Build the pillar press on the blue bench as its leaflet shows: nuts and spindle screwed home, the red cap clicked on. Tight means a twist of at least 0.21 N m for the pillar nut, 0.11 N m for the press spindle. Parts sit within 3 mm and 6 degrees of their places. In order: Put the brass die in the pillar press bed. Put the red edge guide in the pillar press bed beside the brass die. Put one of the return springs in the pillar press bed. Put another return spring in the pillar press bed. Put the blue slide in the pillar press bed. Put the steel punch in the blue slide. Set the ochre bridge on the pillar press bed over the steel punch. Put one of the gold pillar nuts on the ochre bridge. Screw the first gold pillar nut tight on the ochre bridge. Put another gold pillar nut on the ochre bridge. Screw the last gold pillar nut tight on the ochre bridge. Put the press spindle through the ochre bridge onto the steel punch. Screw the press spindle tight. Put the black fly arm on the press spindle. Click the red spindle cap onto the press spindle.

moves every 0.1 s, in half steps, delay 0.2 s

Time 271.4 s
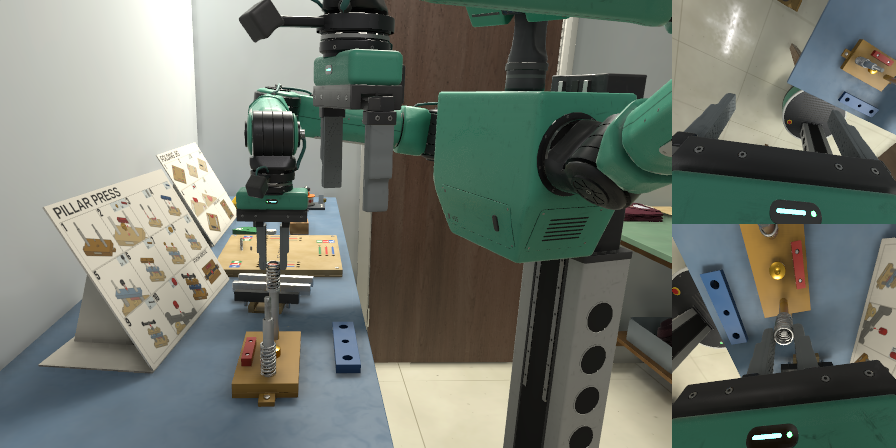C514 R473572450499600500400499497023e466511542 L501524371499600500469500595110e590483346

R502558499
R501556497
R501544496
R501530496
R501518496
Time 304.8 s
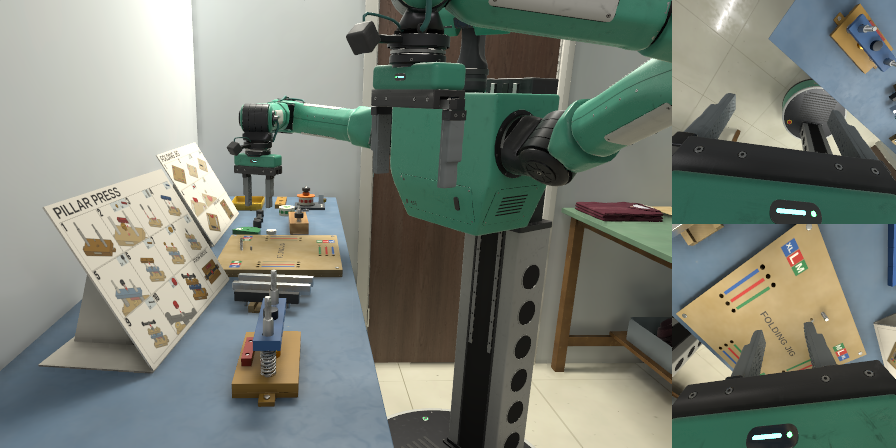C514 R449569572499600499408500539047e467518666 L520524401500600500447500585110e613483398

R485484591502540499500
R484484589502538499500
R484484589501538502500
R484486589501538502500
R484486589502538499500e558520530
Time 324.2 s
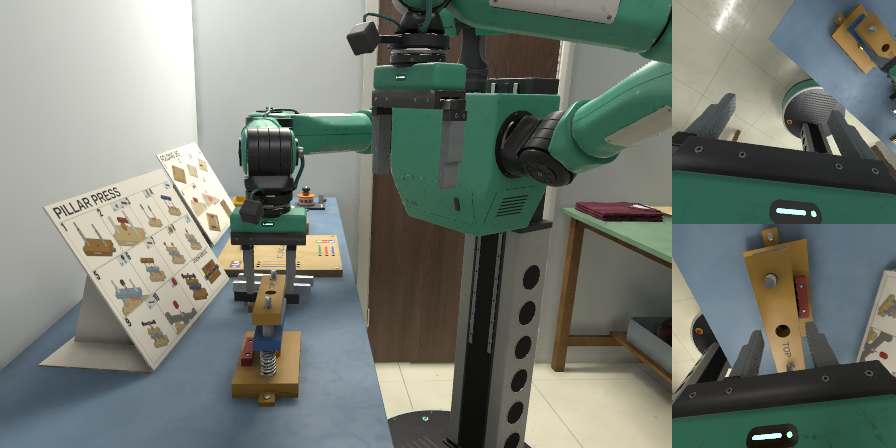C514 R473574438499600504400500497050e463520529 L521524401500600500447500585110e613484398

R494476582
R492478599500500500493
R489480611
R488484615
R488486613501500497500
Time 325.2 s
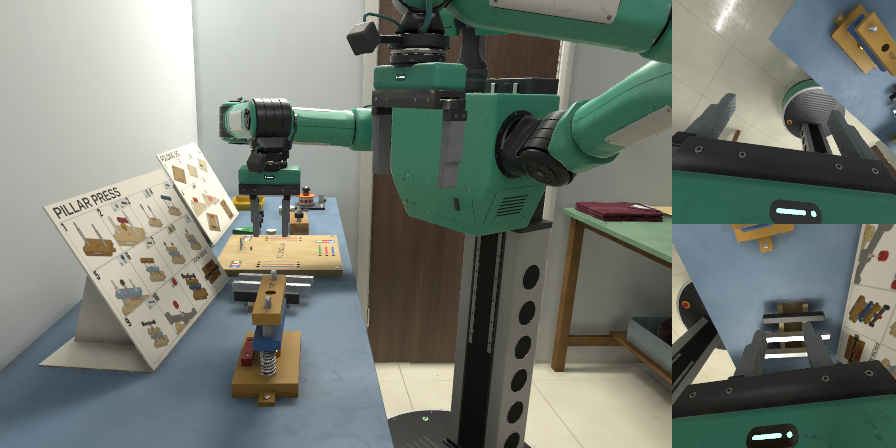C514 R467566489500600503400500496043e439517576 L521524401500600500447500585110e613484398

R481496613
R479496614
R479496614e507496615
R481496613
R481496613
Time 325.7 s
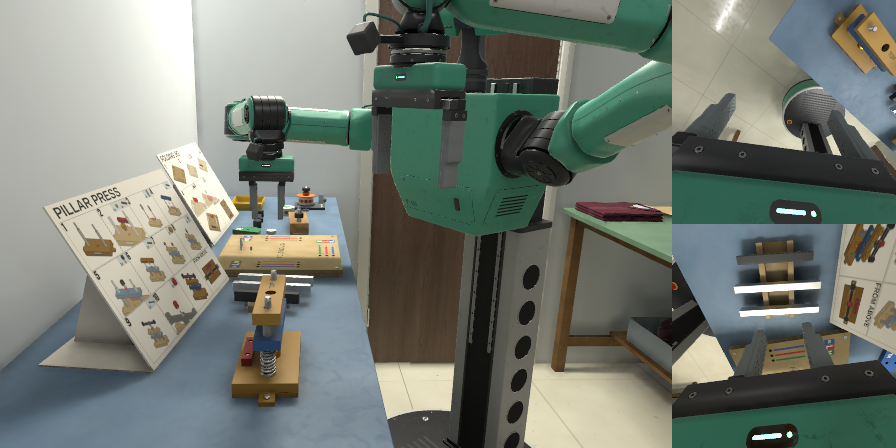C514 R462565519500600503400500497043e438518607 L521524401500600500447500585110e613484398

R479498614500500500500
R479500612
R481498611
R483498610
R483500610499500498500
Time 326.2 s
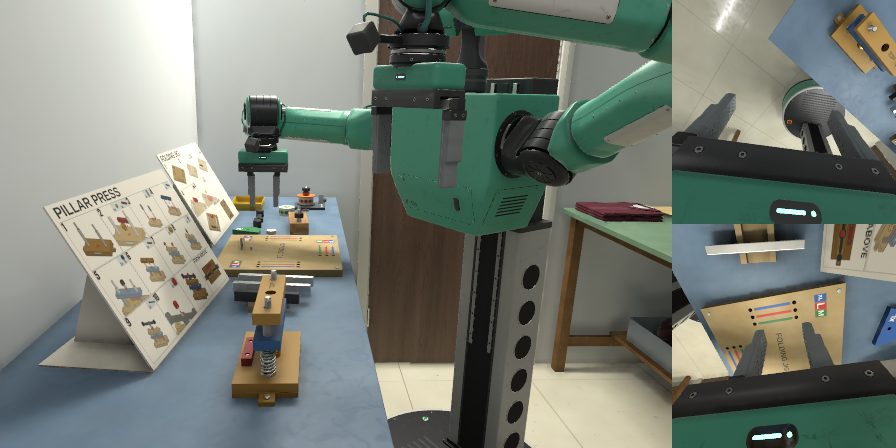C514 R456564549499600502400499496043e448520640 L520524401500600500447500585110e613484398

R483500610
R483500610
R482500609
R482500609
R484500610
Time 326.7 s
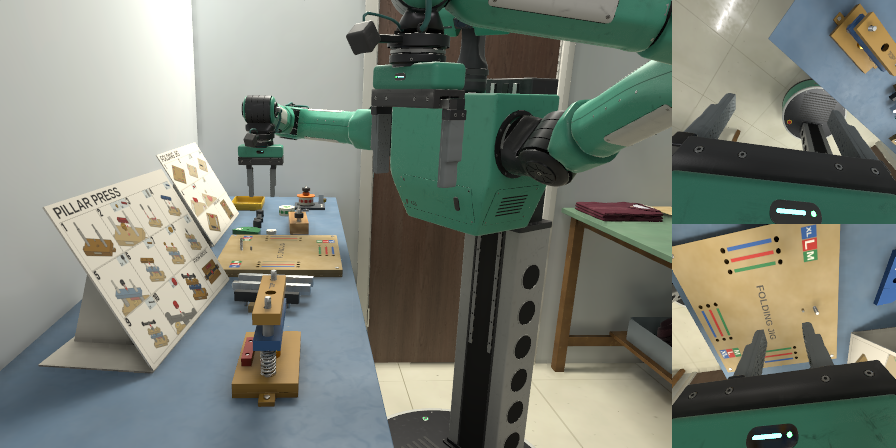C514 R450565579500600502400500496043e469522669 L520524401500600500447500585110e613484398

R484500610500500500500
R484500610
R486502609e588506548 Le496500499
R486504609e584510539
R486502609500500500500e581506531
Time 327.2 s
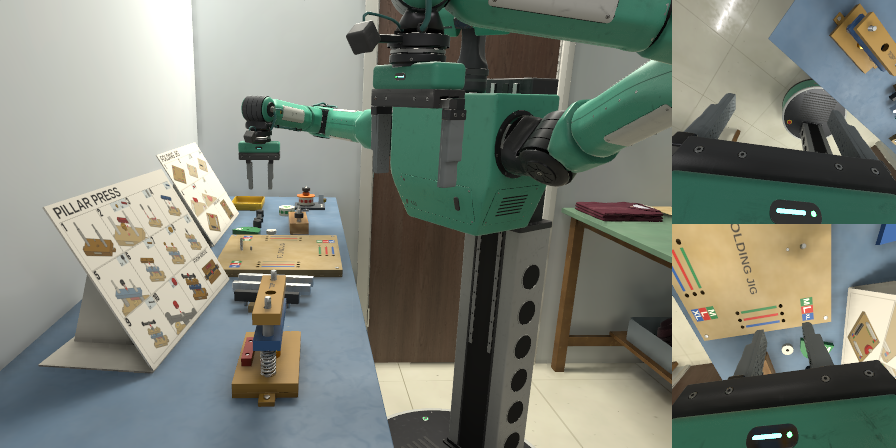C514 R446565610500600502400500496043e495522687 L520524401500600500447500585110e613484398

R488504609e576502526
R490504608e569504520
R491504610500500500500e564504516
R491502610e559504513
R493504609e549498510
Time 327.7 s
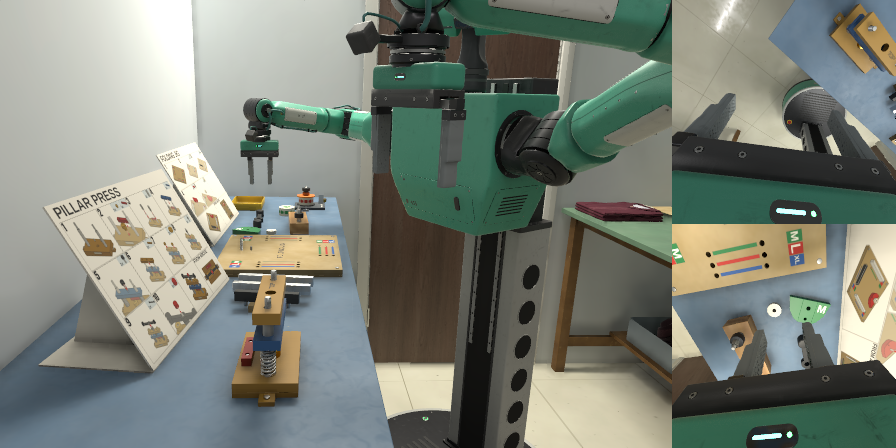C514 R442567640500600501400500496043e516524694 L520524401500600500447500585110e613484398

R495506611e546500506
R497506610e542500506
R499506609e532502502
R501506609500500500500e530502503
R503508610e526498502
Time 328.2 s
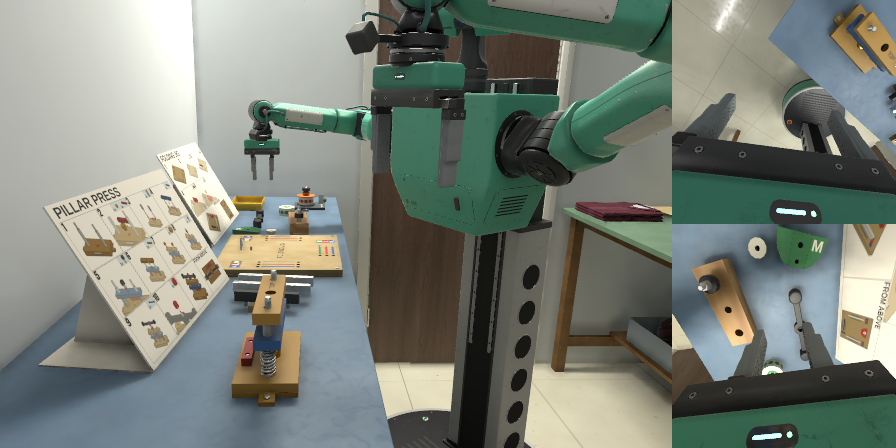C514 R440569670501600501400501496043e529524696 L520524401500600500447500585110e613484398

R507508609e523500501
R509508608e517500501
R514510609501500502500e513502500
R517512608e513502500
R523512606e511500501
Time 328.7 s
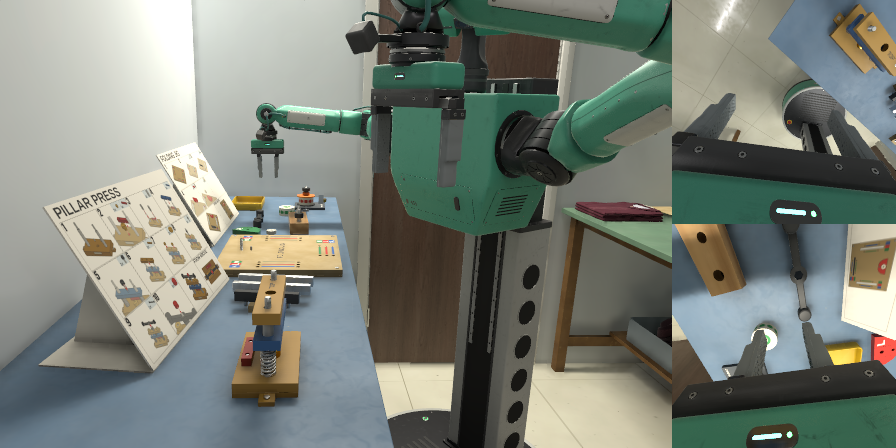C514 R442571697501600501400501496043e534524696 L520524402500600500447500585110e612484398

R529514606500500500500e506500500 Le498498501
R533516605e506500500
R538518601e504500501 Le497502499
R545520597e504504501
R550518593e504504501 Le500492500
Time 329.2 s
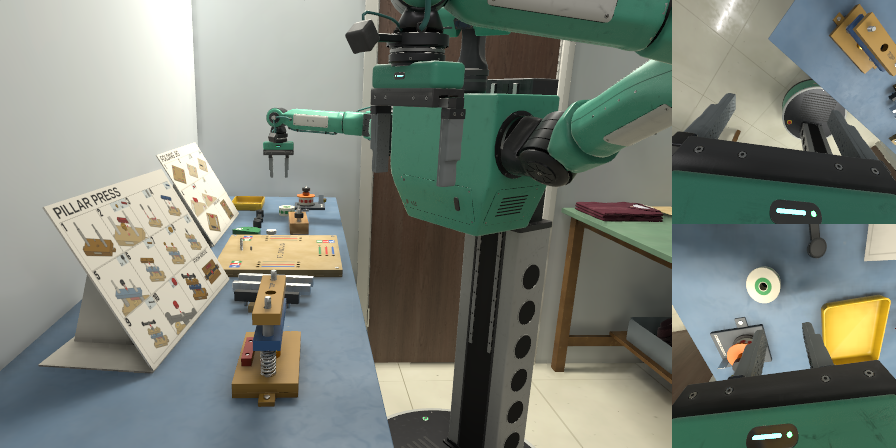C514 R450576729501600500400501496043e537525696 L520524402500600500447500585110e612485398

R556522591e504506501
R562524589e504508501 Le500494500
R568526583e504514501
R573526578501502502500
R579530571
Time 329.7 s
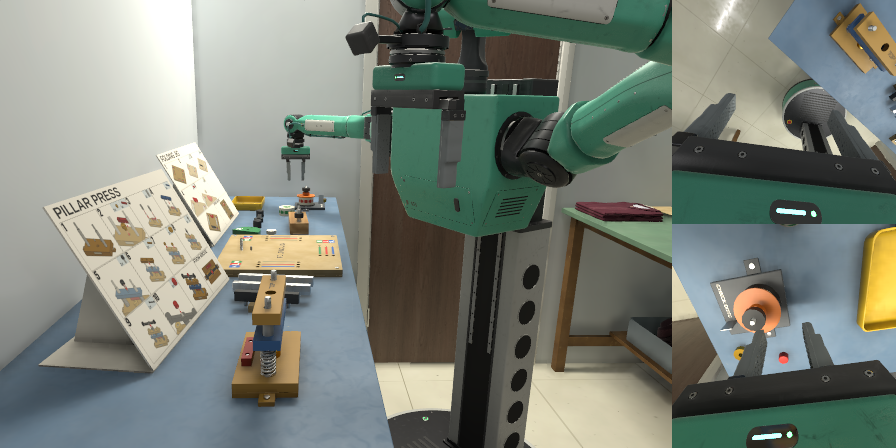C514 R466583754501600500400501496043e538527696 L520524402500600500447500585110e612483398

R579528565500500500500
R571528551
R558526538
R541520525
R525514513
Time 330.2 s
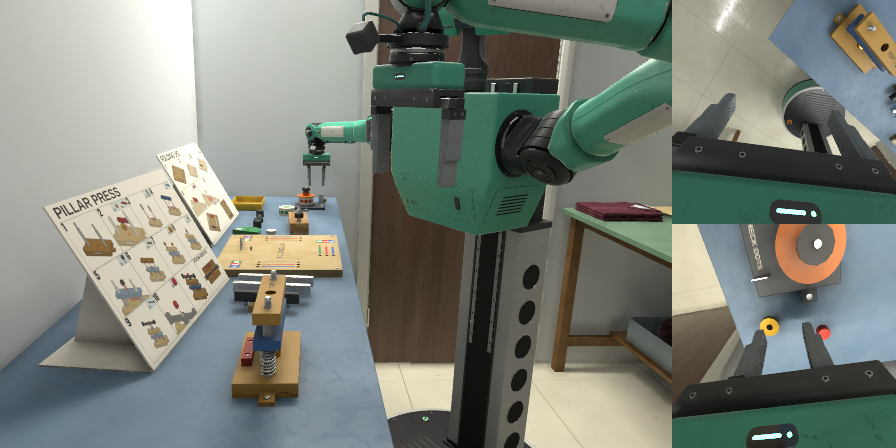C514 R485591770500600499400500496043e540529696 L520524402500600500447500585110e612484398

hold
hold
R504496499
R504498499
hold
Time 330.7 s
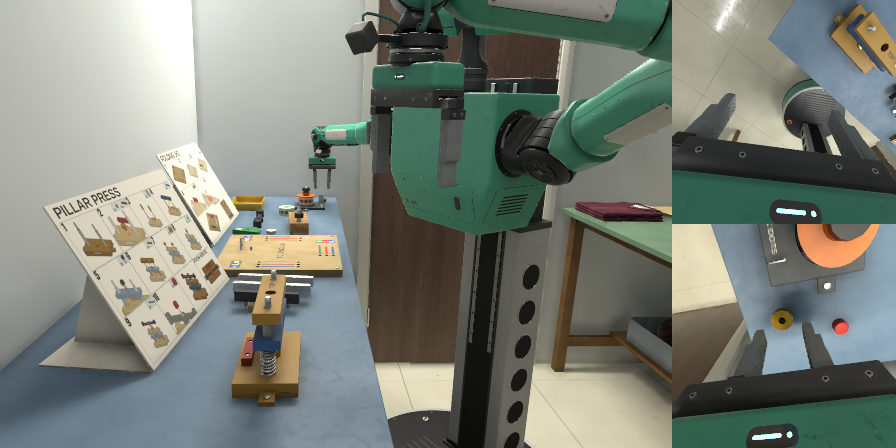C514 R488593772501600500400501496043e540530696 L520524402500600500447500585110e612484398

R503506501501500502500e500510500
R505516503e501518497
R508530504
R506544505
R503546503
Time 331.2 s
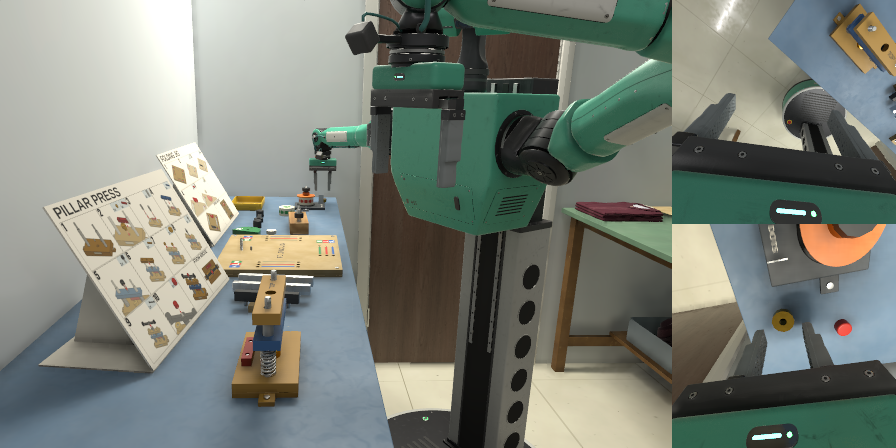C514 R489597772500600500400500496043e540533695 L520524402500600500447500585110e612484398

R502540499
R502530499
R502518499
R502506499
R504500499
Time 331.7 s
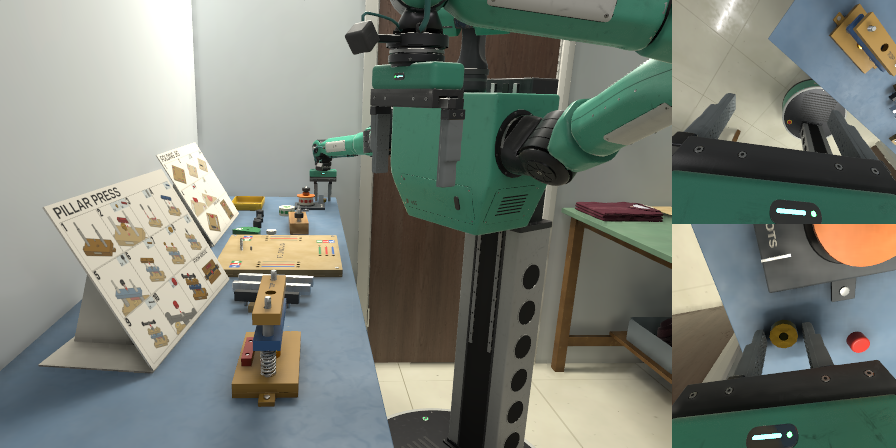C514 R489607773500600500400500496043e537538695 L520524402500600500447500585110e612484398

hold
R503498501501500502460
R502498499501500502460
R502498499500500500463
hold
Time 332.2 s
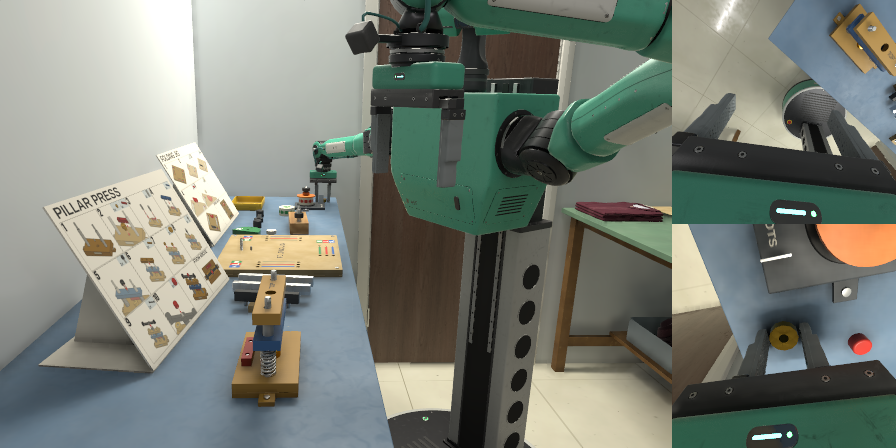C514 R489608773499600500400499496031e538538695 L520524402500600500447500585110e612484398

hold
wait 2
R504498499
R505498496
R505498494
hold
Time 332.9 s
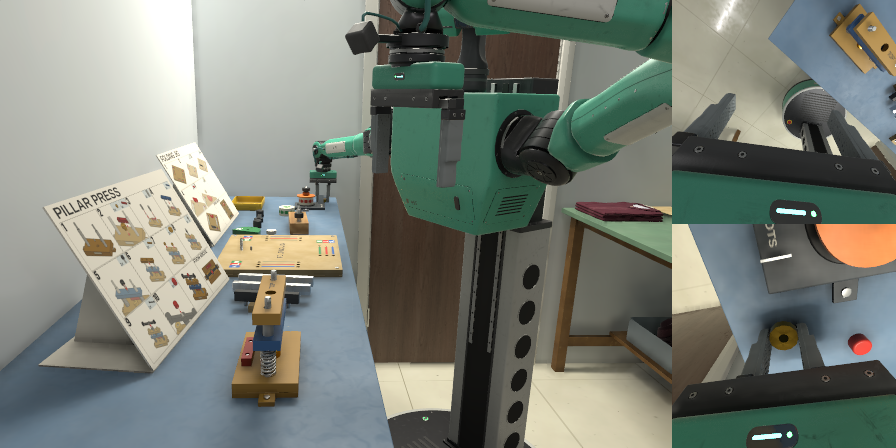C514 R489608773500600500400500496031e538538695 L520524402500600500447500585110e612484398

hold
R502488499
R502474499
R492454496
R479438492
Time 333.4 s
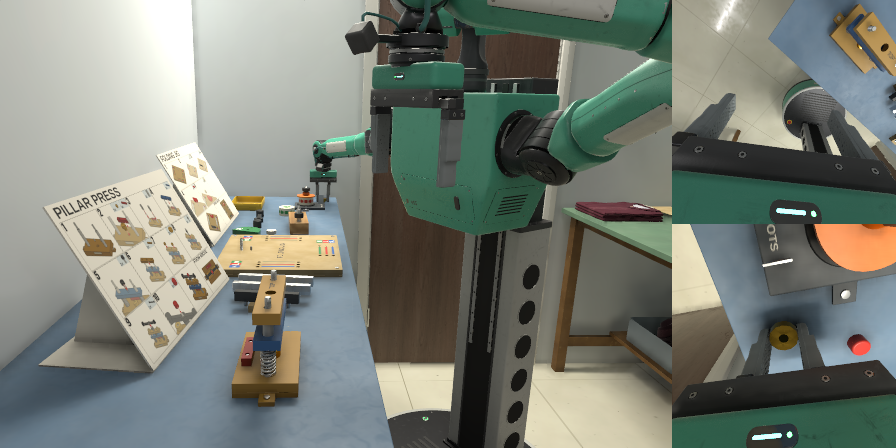C514 R489606772500600500400500496031e539537695 L520524402500600500447500585110e612484398

R455430478e494472502
R437430466
R428438451
R426448439500496500500
R428456426500488500500e496486501
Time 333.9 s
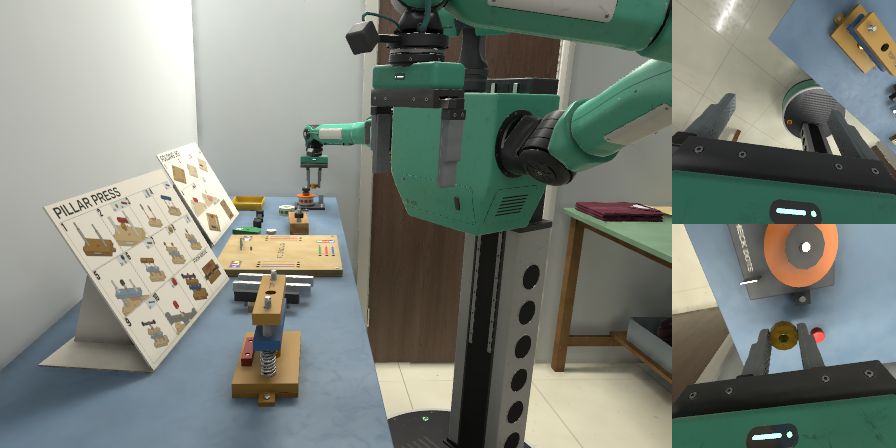C514 R475589765500600500400500496031e537529696 L520524402500600500447500585110e612484398

R436460417498482501500e504494499
R444464411498478501500
R451470404500476500500
R458474400500476500500
R463476396498474501500e506498500
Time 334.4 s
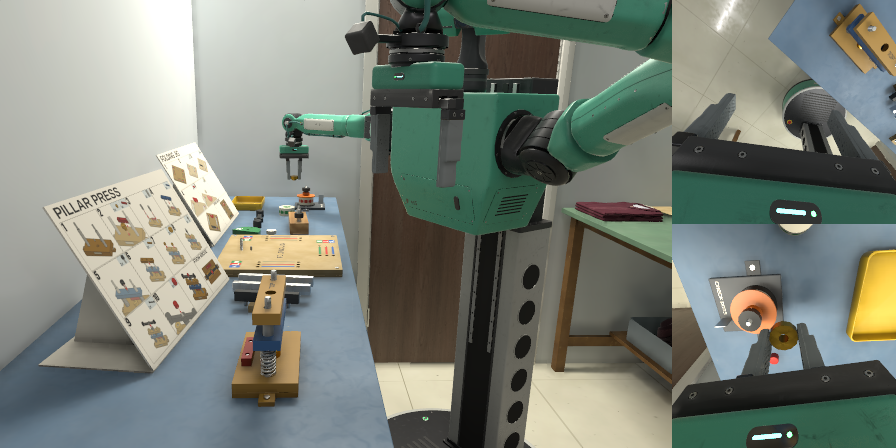C514 R458579742500600501402500480031e538525696 L520524402500600500447500585110e612484398

R471478394498474501500e508502499
R476478390498474501500e508500499
R482480390498472501500e506498500
R488484388498470501500e502504499
R490484388498470501500e500504500
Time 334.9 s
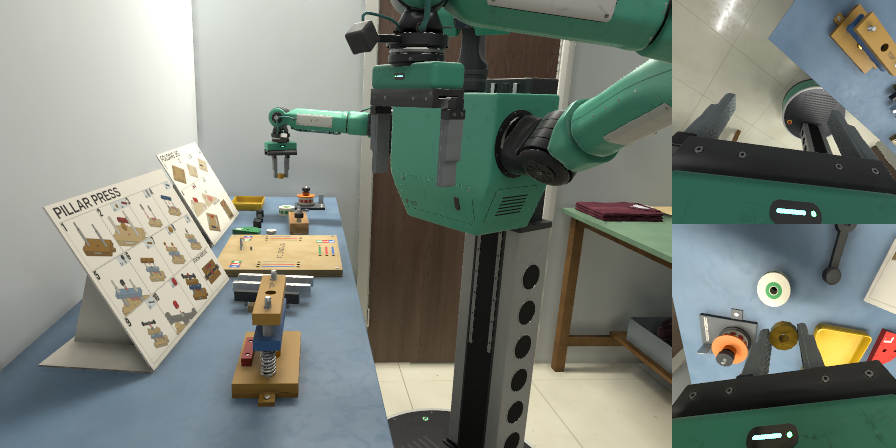C514 R449574713500600501410500456031e541524696 L520524402500600500447500585110e612484398

R492484387498470501500e492496501
R496486388497470499500e485498500
R498486387497470499500e479500500
R500486387498468501500e479502500
R502488386500468500500e473502500
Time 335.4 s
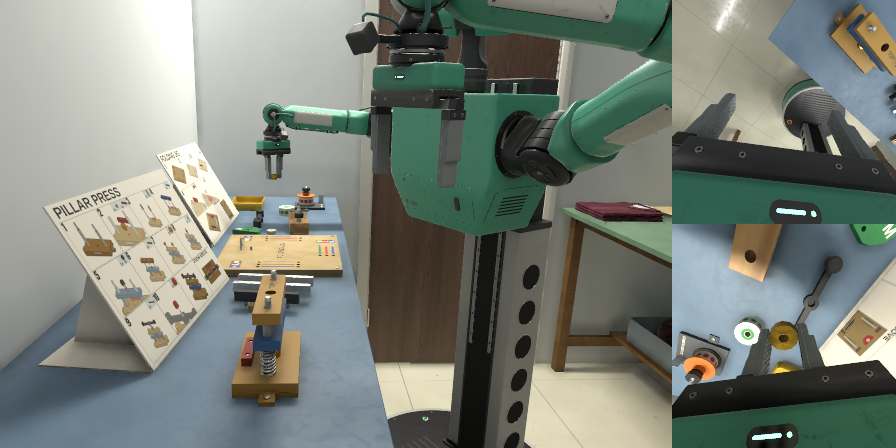C514 R446570683500600500426500433031e538524696 L520524401500600500447500585110e612484398

R502488388500468500500e460502498
R502490388498468501500e455500497
R504490387497468499500e446500496
R506488387497466499500e439496494
R508488386498466501500e434498490
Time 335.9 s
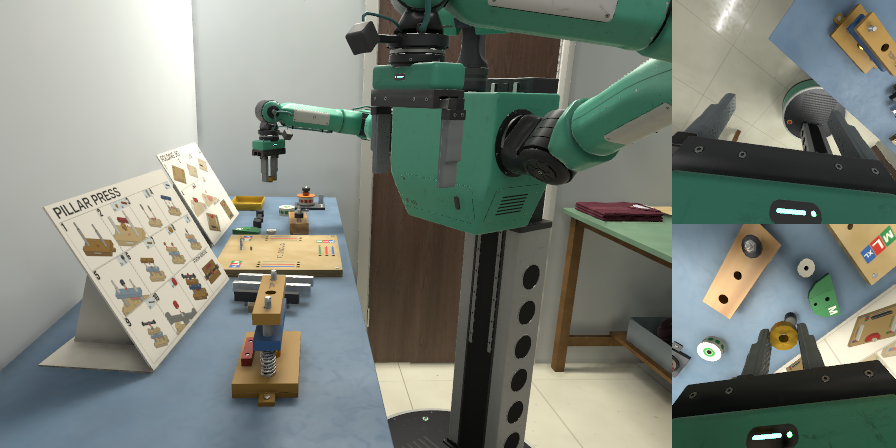C514 R447567652500600501449500414031e528524695 L520524401500600500447500585110e613484398

R509490388498466501500e427496488
R509492388500466500500e416496480
R509492388500466500500e408500475
R509490388498466501500
R511492389497466499500
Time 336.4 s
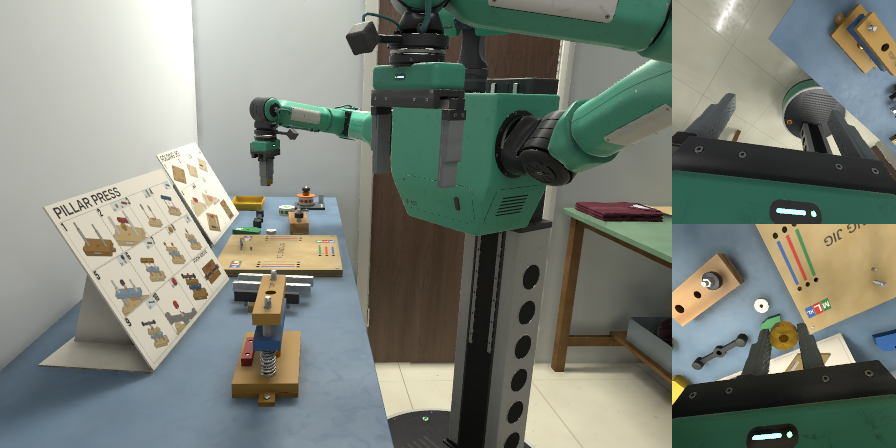C514 R448565621499600501479501402031e507523691 L520524401500600500447500585110e613484398

R513492389499466498500
R513492389500468500500
R513492389498468501500
R513492389498466501500
R513492389500466500500
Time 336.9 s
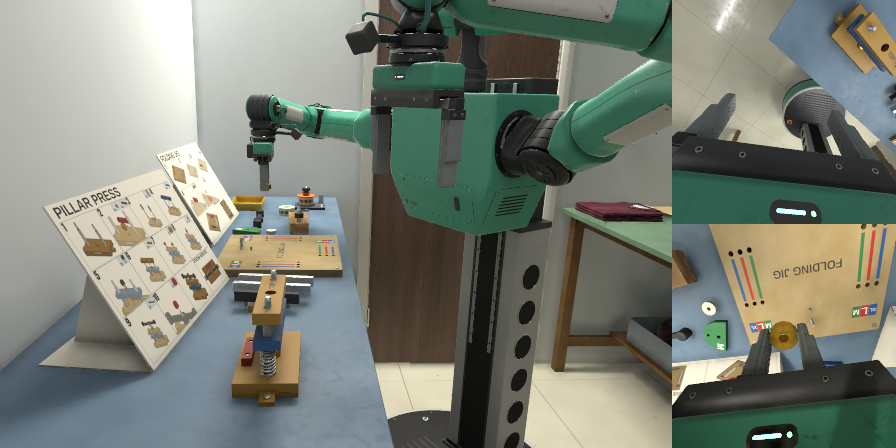C514 R451564590500600500510500401031e480522678 L520524401500600500447500585110e613484398

R515494388500466500500e403490405
R515494388498468501500e412488400
R515492388498468501500e419486391
R516496390500468500500
R516494390500468500500
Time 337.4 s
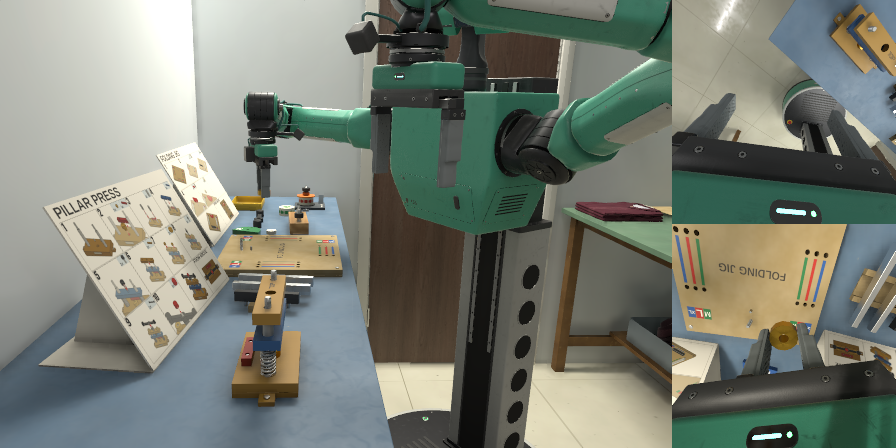C514 R455562559500600500541500409031e454519651 L520524401500600500447500585110e613484398

R516494390498468501500
R517496390498468501500
R517498390498470501500
R517498390498470501500e473496381
R517498390497470499500e482492384
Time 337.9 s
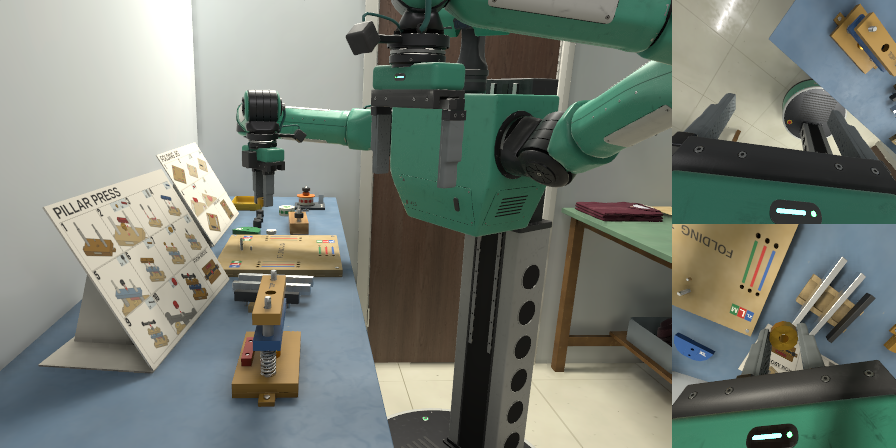C514 R459562528500600501566500425031e440518618 L520524401500600500447500585110e613484398

R517498390500472500500
R518498391500472500500
R518498391498472501500
R518500391498474501500
R518502391498474501500
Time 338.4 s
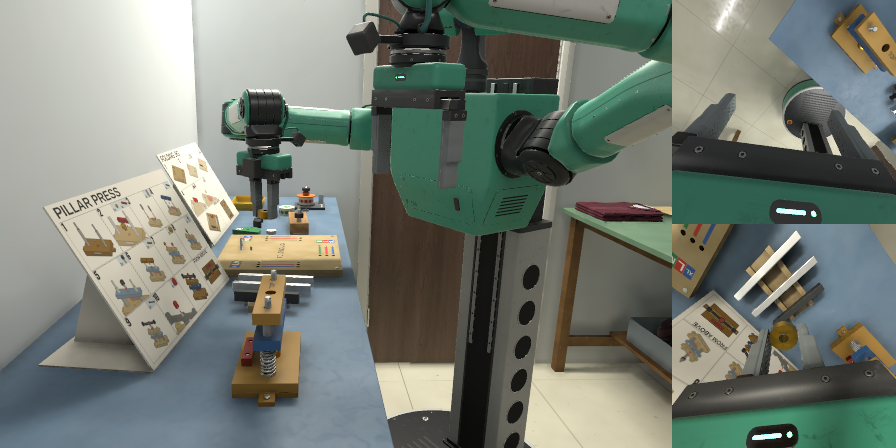C514 R463562501501600501582500443031e438517592 L521524401500600500447500585110e613484398

R518504391498474501500
R518506391498476501500
R519506393498476501500
R519508400498478501500
R515512415498482501500
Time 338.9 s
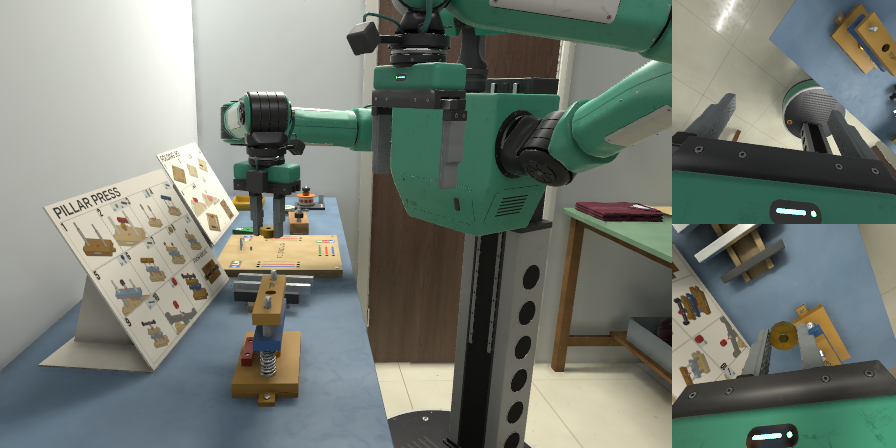C514 R469564467501600501594500467031e446517556 L521524401500600500447500585110e613484398

R512514431498486501500
R507514456498492501500
R503512478
R500506494
hold
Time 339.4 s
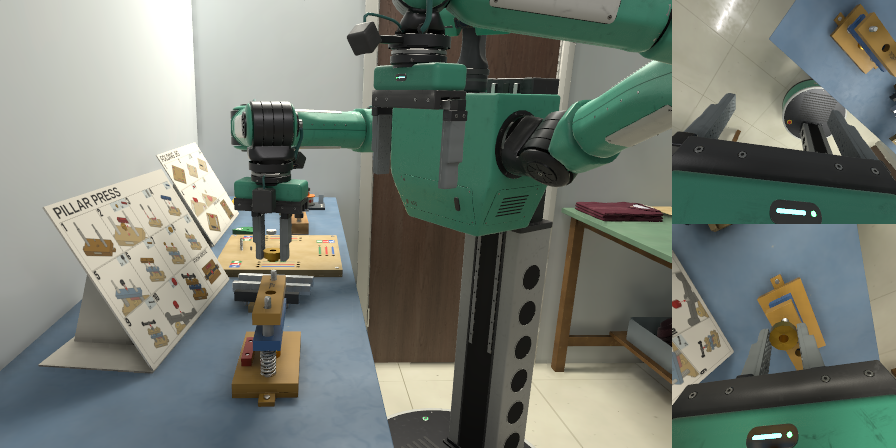C514 R473568450500600501597500478031e454519541 L521524401500600500447500585110e613484398

hold
hold
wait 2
R498496507
hold
hold
